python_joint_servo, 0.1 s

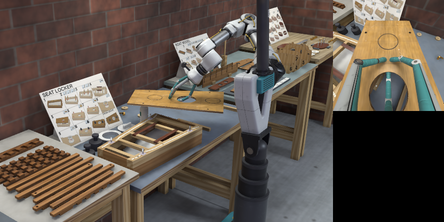R joints 130 43 -112 135 -114 57 15, 500 -21 190, 61 32 -72, 9 -94 -33, 19, tips 0 -13 199, 10 5 198, -20 11 201. Torso joints 279. Base. Camera -725 1713 971, 54 -75 -37, -81 -59 1
arm.servo_j([2.274, 0.752, -1.958, 2.359, -1.995, 0.991, 0.262])
arm.gripper.move(0.019)
arm.move_thumb(0.000, -0.013, 0.199)
arm.move_index(0.010, 0.005, 0.198)
arm.move_middle(-0.020, 0.011, 0.201)
torso.move(0.279)
base.move(0.000, 0.000, 0.000)

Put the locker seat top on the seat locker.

arm.servo_j([2.224, 0.630, -1.937, 2.242, -1.890, 0.764, -0.028])
arm.gripper.move(0.004)
arm.move_index(0.010, 0.006, 0.198)
arm.move_middle(-0.011, 0.007, 0.198)
